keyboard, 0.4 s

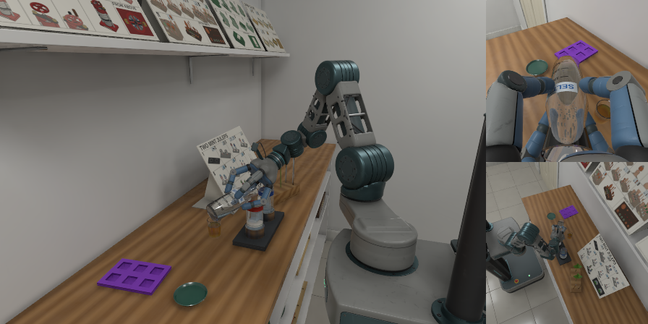R -23 395 875, -70 51 -49, -11 61 79, 52, tips 0 -36 157, 36 0 157, 0 35 157, -34 0 157. Base. Camera 564, -1 31 95, 100 2 0

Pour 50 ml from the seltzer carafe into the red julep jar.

> x15 middle 0 1 0
